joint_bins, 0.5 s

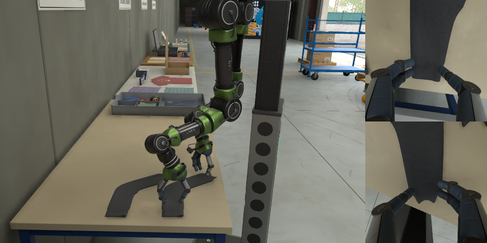R joints -72 -4 86 40 -73 100, 134 153 864, 0 0 -100, 80 -60 0, 45, tips 0 -32 146, 12 31 147, -12 31 146. L joints 55 -16 98 -22 -112 -40, 180 424 865, 6 2 -100, -95 -31 -6, 46, tips 0 32 146, 12 -31 146, -12 -31 147. Torso joints 803. Base. Camera -188 1463 1556, 29 -90 -32, -95 -31 2

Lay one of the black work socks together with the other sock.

126 132 112 128 138 123 93 128 128 128 128 128 128 128 128 128 124 136 108 127 133 135 93 128 128 128 128 128 128 128 128 128 128 128 128 128
